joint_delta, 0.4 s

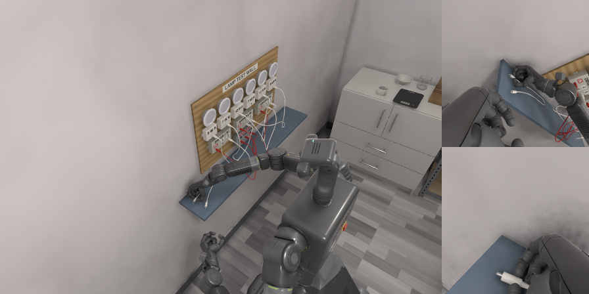R joints 66 12 -79 64 56 -41 53, 599 65 874, -8 42 -90, 98 20 0, 2, tips 18 33 104, 19 56 103, 7 43 71, -10 40 64, -21 39 57. L joints -32 46 17 130 106 -38 44, 317 199 1008, 7 -100 -6, -94 -8 33, 9, tips 17 -30 106, 17 -64 108, 6 -43 74, -10 -40 66, -21 -38 59. Torso joints 336. Base. Camera -169 691 2149, 49 -55 -68, -78 -63 -5

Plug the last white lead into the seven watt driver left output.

R500500500500499501500509t500497503i498512506m500500501r500500501l500500501 L500500500500500500500499t500499500i500500500m500500499r500500500l501500500 B500500500
